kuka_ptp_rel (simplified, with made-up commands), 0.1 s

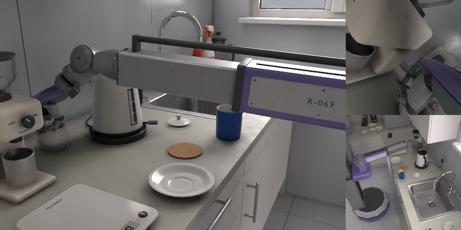R joints -7 94 248 18 -53 -32, 886 161 80, 14 0 -99, 84 53 12, 0, tips 17 38 104, 19 54 103, 7 33 75, -8 29 68, -17 31 60. Torso joints 569. Camera 209 697 407, 45 -83 -33, -88 -48 0

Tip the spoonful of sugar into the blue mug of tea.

PTP_REL {A1 -0.16, A2 0.24, A3 -9.9, A4 -1.74, A5 0.71, A6 3.13}
